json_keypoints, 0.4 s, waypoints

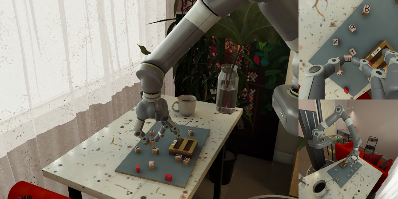R 597 68 89, 5 -17 -98, -87 -49 4, 17, tips 0 -22 176, 30 97 176, 0 19 178, -30 97 175. Camera 426 984 615, 18 -91 -37, -98 -18 -2
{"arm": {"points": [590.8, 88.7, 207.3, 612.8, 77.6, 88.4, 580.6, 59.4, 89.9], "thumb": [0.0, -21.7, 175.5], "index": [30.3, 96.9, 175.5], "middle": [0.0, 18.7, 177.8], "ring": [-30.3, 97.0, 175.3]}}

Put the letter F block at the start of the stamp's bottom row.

{"arm": {"points": [540.9, 57.5, 215.7, 562.5, 55.1, 97.2, 553.7, 34.9, 98.1], "thumb": [0.0, -16.0, 173.7], "index": [30.3, 94.6, 176.5], "middle": [0.0, 10.1, 175.1], "ring": [-30.3, 94.0, 176.3]}}
